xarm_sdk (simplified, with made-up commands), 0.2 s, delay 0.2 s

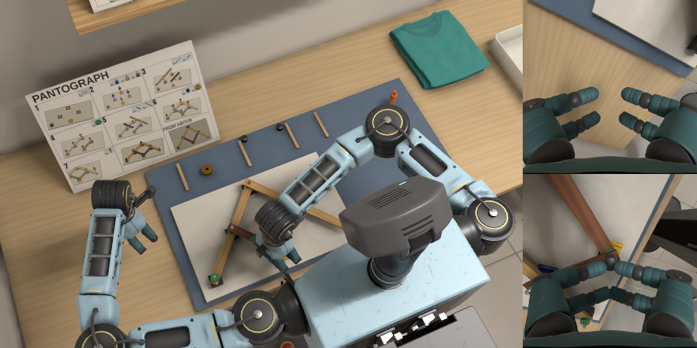R 264 121 886, -1 0 -100, -94 -34 0, 7, tips 19 -11 109, 19 13 109, -19 6 107, -19 -6 107. L 415 413 958, 0 0 -100, -91 -41 -1, 24, tips 19 20 109, 19 -20 109, -19 -20 109, -19 20 109. Base. Camera -139 309 2242, 41 -16 -90, -39 -92 -1
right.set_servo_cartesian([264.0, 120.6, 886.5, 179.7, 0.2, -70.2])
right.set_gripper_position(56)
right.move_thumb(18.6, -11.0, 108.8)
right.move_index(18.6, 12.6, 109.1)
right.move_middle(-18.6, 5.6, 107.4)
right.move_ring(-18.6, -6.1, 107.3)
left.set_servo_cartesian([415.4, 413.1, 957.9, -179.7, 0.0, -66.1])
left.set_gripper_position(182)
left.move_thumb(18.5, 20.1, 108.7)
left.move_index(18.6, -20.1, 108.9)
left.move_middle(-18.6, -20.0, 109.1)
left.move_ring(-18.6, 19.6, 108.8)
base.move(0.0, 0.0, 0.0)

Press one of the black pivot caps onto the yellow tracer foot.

right.set_servo_cartesian([264.0, 120.6, 886.6, 179.7, 0.2, -70.2])
right.set_gripper_position(163)
right.move_thumb(18.6, -18.7, 108.8)
right.move_index(18.6, 18.6, 108.9)
right.move_middle(-18.6, 17.4, 108.3)
right.move_ring(-18.6, -17.1, 108.2)
left.set_servo_cartesian([415.4, 413.2, 957.8, -179.7, 0.0, -66.1])
left.set_gripper_position(186)
left.move_thumb(18.5, 20.4, 108.7)
left.move_index(18.6, -19.9, 108.9)
left.move_middle(-18.6, -19.6, 109.2)
left.move_ring(-18.6, 19.2, 108.4)
base.move(0.1, 0.0, 0.0)
